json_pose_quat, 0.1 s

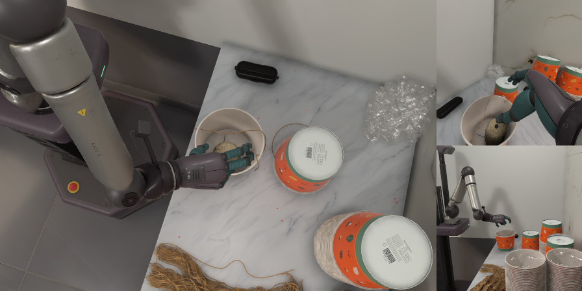R 500 -24 233, 25 60 -76, 92 10 38, 86, tips 15 -4 124, 24 97 125, 6 97 125, -10 41 66, -21 39 59. Camera 536 -207 1018, -7 23 -97, 96 29 0
{"arm": {"position": [0.500, -0.024, 0.233], "rotation": [0.092, -0.582, -0.736, -0.332], "gripper": 0.086, "thumb": [0.015, -0.004, 0.124], "index": [0.024, 0.097, 0.125], "middle": [0.006, 0.097, 0.125], "ring": [-0.010, 0.041, 0.066], "little": [-0.021, 0.039, 0.059]}}

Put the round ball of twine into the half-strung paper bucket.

{"done": true}
